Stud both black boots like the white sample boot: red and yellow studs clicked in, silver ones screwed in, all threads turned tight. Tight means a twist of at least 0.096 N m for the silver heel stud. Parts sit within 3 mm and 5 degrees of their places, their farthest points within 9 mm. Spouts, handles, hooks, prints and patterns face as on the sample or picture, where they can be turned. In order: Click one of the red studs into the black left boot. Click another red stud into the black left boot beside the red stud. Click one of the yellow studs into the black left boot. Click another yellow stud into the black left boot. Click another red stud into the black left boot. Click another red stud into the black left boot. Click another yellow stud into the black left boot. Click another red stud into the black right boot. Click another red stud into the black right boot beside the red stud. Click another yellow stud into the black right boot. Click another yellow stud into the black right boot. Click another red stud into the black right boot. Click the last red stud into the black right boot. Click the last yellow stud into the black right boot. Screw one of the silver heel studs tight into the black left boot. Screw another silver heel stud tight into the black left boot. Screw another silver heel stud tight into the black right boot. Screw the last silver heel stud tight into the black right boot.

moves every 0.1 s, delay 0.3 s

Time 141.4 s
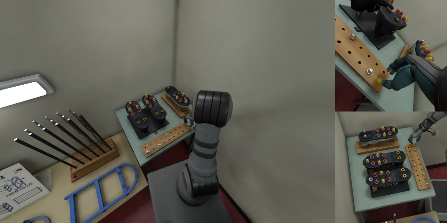C548 R536662362499600500440499580025t512521604i520558605m506558605e528555303

hold
hold
hold
R499500501
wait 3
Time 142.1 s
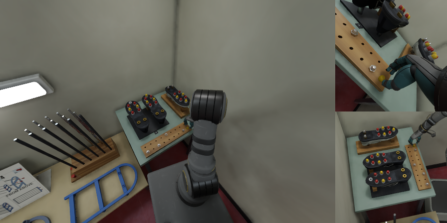C548 R536663362500600500440500580025t512521604i520558605m506558605e528555304

R500507500
R500514500
R501519500
R501518500t500503500i500498500m500498500
R500512500500501500500t500506500i500496500m500496500
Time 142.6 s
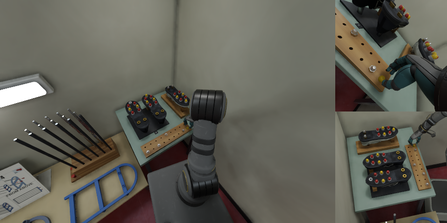C548 R536665362500600500440500580025t512521604i520558605m506558605e528556305

Rm500496500
R500501500t500505500i500496500m500496500
R500500500500499500500t500504500i500496500m500496500
Rt500504500i500496500m500496500
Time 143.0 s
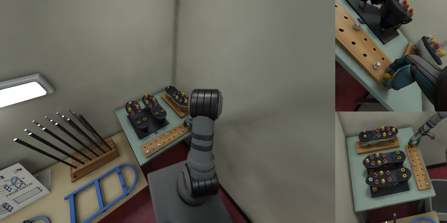C548 R536670362500600500440500580019t512524604i520556605m506556605e528558309

R500500501500500500500t500500499i500495500m500501500
Rt500502500i500499500m500499500
Rt501507498i500498499m500497499
R500500500t501512497i499497498m500495498
